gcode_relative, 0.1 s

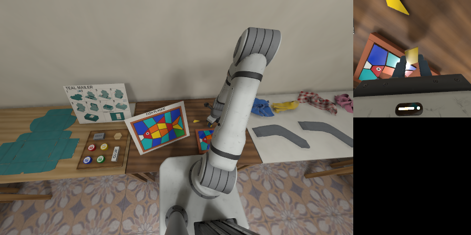R 426 -143 69, 0 1 -100, 64 -77 0, 28. Base. Camera -5 145 820, 56 -4 -83, -8 -100 0

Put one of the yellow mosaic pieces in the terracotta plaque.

G91 G1 X-20.5 Y-5.0 Z-0.3 A0.1 B-0.2 C7.9 S23.8
